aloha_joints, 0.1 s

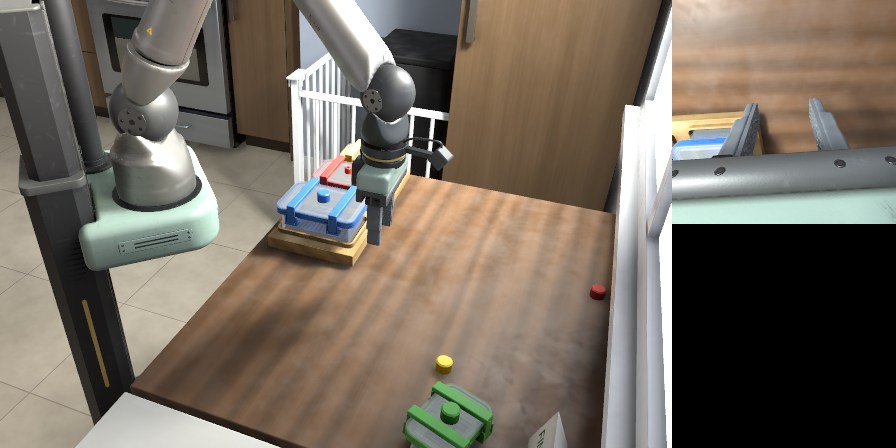R joints 29 23 -23 113 12 47 -17, 341 -343 137, 0 0 -100, -68 -73 0, 48. Torso joints 496. Base. Camera -36 -1087 686, 31 78 -55, 93 -37 1
[0.513, 0.401, -0.408, 1.974, 0.218, 0.812, -0.292, 0.43, 0.496, 0.000, 0.000, 0.000]

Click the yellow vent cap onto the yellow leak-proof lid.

[0.592, 0.529, -0.425, 1.806, 0.279, 0.864, -0.396, 0.43, 0.495, 0.000, 0.000, 0.000]
